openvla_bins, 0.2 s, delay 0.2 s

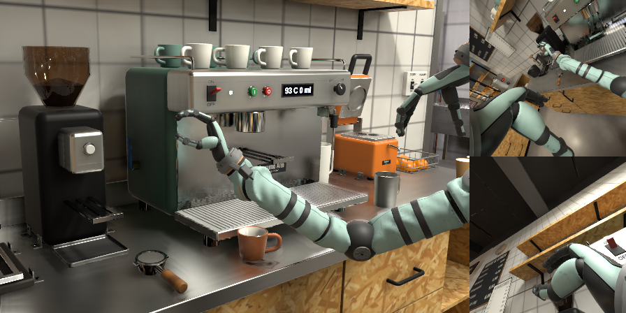R -113 -62 1012, -92 -15 -37, 3 -95 30, 31, tips 12 18 104, 18 62 106, 3 61 106. L 336 -45 828, -1 98 20, 99 4 -12, 81, tips 13 10 103, 18 -89 104, 3 -89 105. Camera 1371, 2 -98 -20

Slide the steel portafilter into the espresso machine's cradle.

119 145 131 172 145 96 100 128 128 128 128 128 128 128 128 128 128 128 128 128 128 128 255 128 128 128 128 128 128 128 128 128
